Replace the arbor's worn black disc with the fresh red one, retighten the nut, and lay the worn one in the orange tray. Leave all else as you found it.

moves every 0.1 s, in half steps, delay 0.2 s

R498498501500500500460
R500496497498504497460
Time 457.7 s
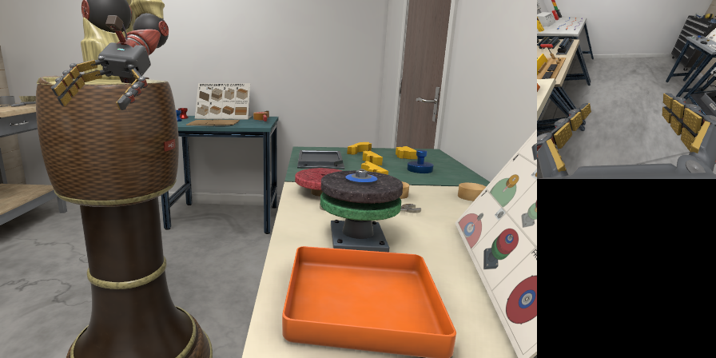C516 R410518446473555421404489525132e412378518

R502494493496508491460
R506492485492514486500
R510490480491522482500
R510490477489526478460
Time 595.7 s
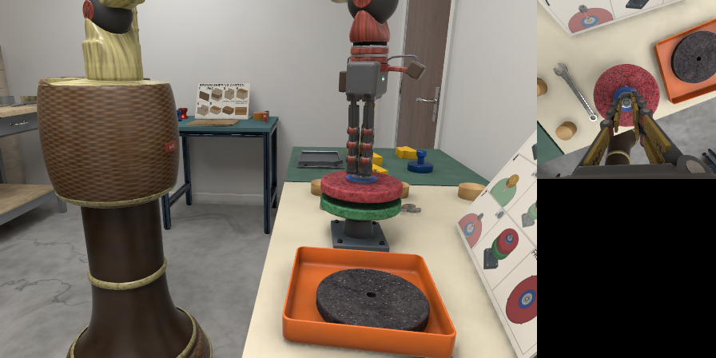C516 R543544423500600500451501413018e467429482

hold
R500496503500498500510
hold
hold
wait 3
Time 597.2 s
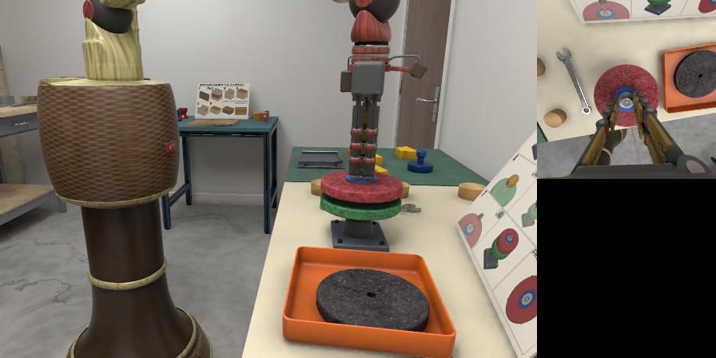C516 R543544423500600500482500402029e467429482

R498496504502394499500
R498496504502394499500
R497498502500394500500
R497496502499394498500
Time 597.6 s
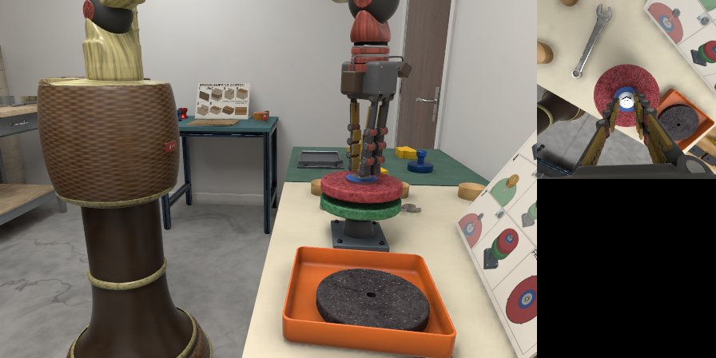C516 R543544423500600501567500425029e467430482

R498494504500394497500
R498496504502396499500
R497498502500396500500
R497498502500394500500
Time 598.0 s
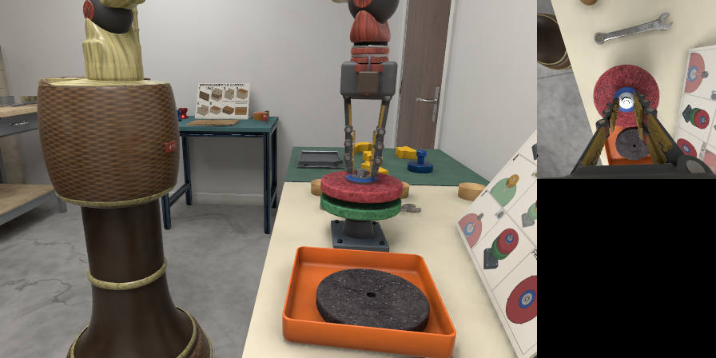C516 R543544423501600500599499487029e467429482

R498494504500394500500
R498494504499394498500
R498494504500394497500
R497496502500394500500
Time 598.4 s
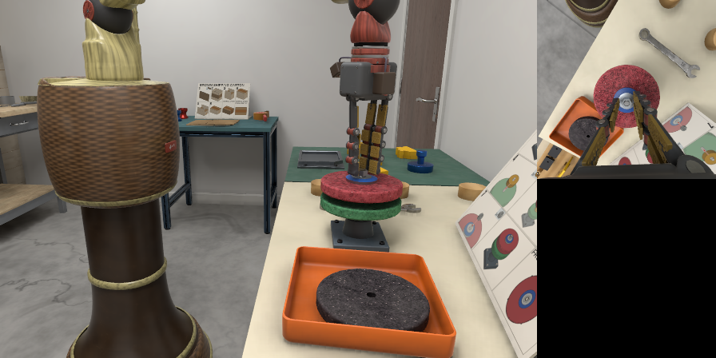C516 R543544423500600501579500562029e467430482

R497498502500394500500
R500498503500396500500
R500496503499396498500
R498494504500394497500
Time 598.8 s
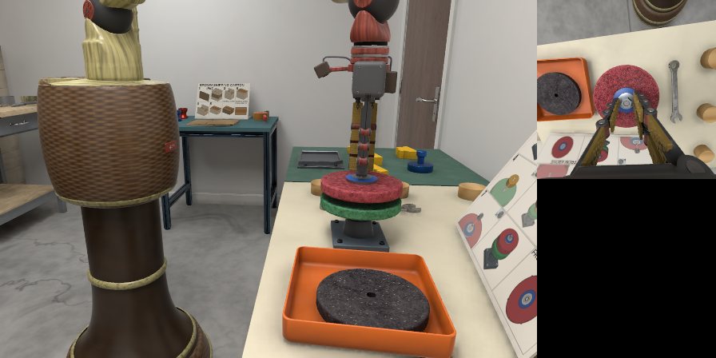C516 R543544423500600500509500600029e467430482

R498494504502394499500
R497496502500394500500
R497498502499394498500
R498496504499394498500
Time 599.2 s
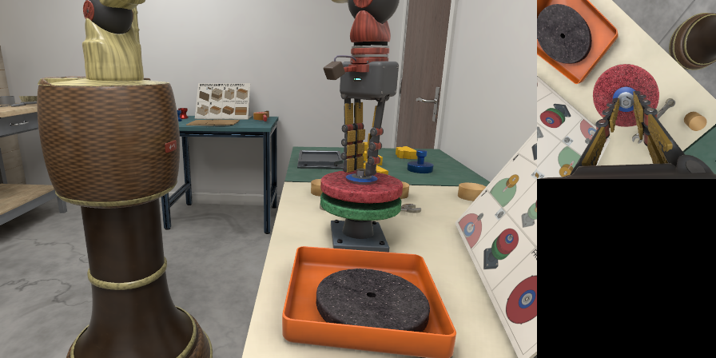C516 R543544423500600501435500576029e467430482

R498496504500402500500
R498496504500440500500
R497496502500480500500
hold
